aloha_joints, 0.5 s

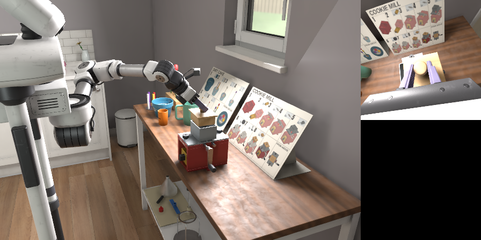R joints -78 105 71 128 102 67 -55, 738 55 285, 70 -5 -71, -7 -100 -1, 31. Torso joints 675. Base. Camera 221 -988 716, 34 86 -39, 93 -38 -1
[-1.370, 1.827, 1.240, 2.235, 1.782, 1.169, -0.954, 0.28, 0.675, 0.000, 0.000, 0.000]

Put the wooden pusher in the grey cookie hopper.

[-1.547, 1.771, 1.215, 2.322, 1.775, 1.166, -0.907, 0.00, 0.675, 0.000, 0.000, 0.000]
